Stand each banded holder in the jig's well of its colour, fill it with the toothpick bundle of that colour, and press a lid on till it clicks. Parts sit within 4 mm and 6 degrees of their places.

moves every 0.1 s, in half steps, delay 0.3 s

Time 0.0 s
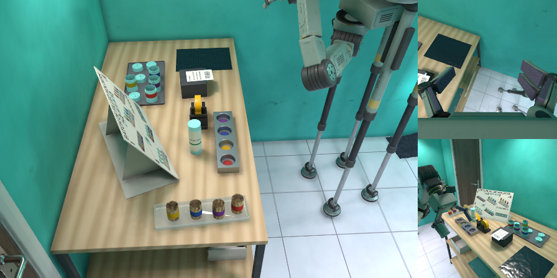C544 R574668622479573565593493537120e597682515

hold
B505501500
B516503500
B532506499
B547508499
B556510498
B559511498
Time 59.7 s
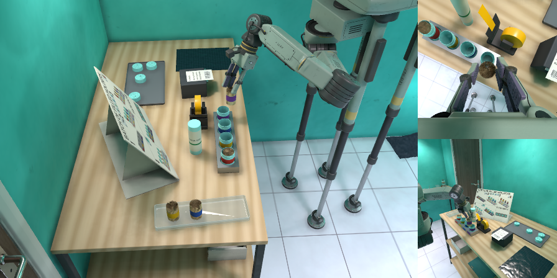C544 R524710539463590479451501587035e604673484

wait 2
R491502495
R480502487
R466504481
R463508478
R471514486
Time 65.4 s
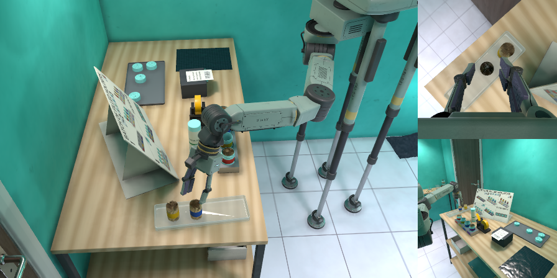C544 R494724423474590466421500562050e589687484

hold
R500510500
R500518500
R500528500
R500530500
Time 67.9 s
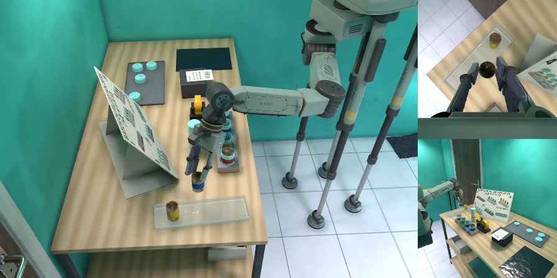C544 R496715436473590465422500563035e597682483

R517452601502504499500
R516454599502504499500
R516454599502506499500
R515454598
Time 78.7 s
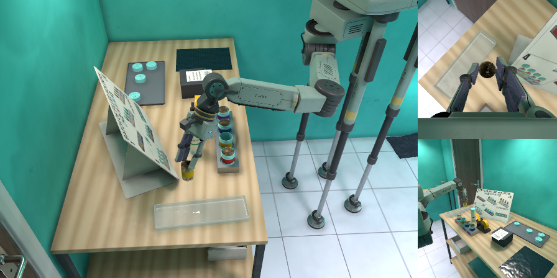C544 R488711445465586463428500570035e597681483

R552500601502506499500
R551502595501504497500
R545506587502504499500
R532514560
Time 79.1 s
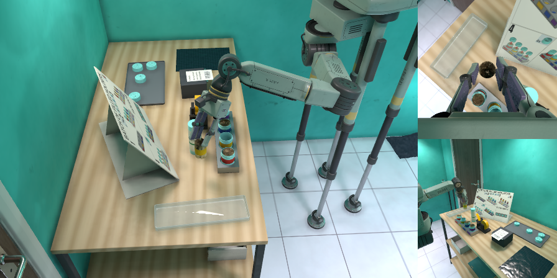C544 R498707466463586465430500572035e608679483

R517522530
R504518509
hold
hold
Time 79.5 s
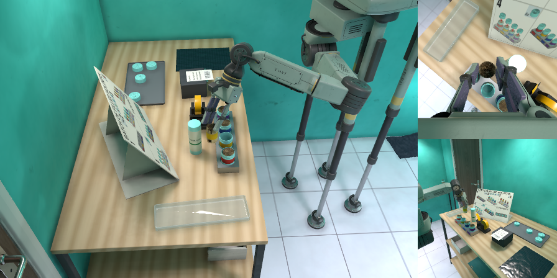C544 R507708485462586466433500574035e615679483

hold
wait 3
R512500510
R523500520
R538502532e527508500
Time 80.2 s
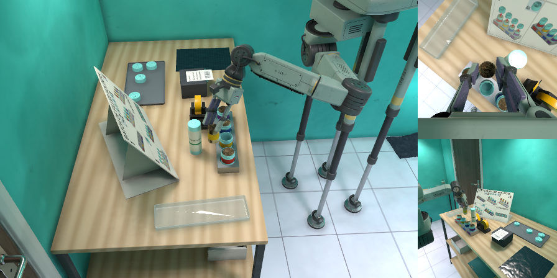C544 R508711487462586467433500574035e615680483

R547504541
R545510538
R534514528
R519522515501500497500
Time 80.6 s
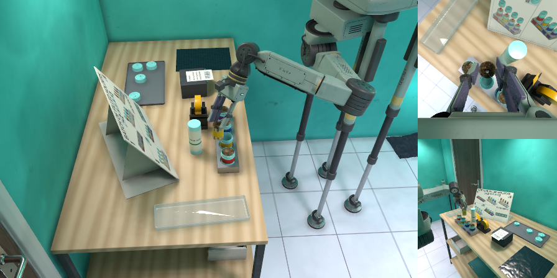C544 R513711492462586466433499574035e618680483

R505526506
R501532502
R500538500
R500546500
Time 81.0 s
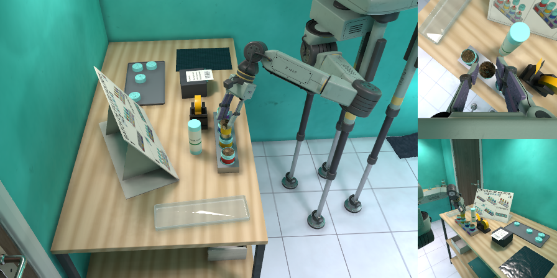C544 R519714497463587466433500574035e623682483

R500550500
R500546500
R500536500
R500520500
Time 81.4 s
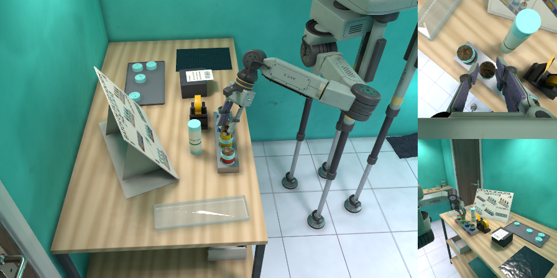C544 R519721497463587467433500574035e624686483

hold
hold
R500500500500500500510
hold
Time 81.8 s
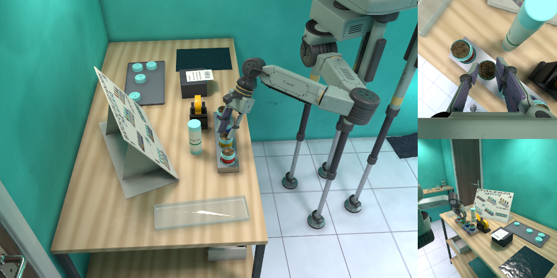C544 R519729497463587467433500574035e624690483

hold
hold
R500498500
R500486500
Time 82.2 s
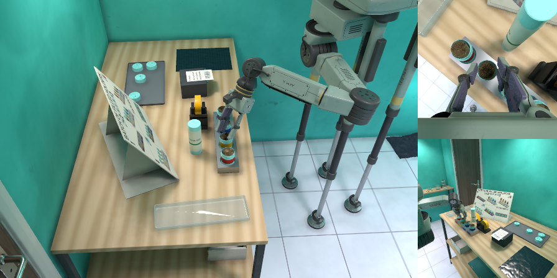C544 R519729497463587467433500574044e624690483

R500468500
R500440500
R497418504500502500517
R483406520
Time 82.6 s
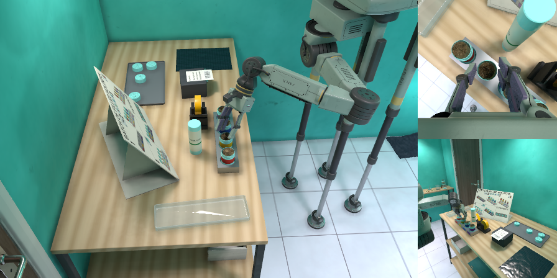C544 R519728497463587467433500574045e624689483

R467410537500506500500
R445438561499512498500
R433468576501516497500
R425492584502516499500
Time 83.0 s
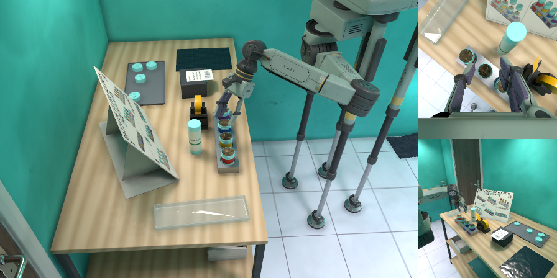C544 R518713498462587467434500575051e622681483

R424500585500516500500
R422504586500518500500e398490519
R422504586500518500500
R421506584502518499500
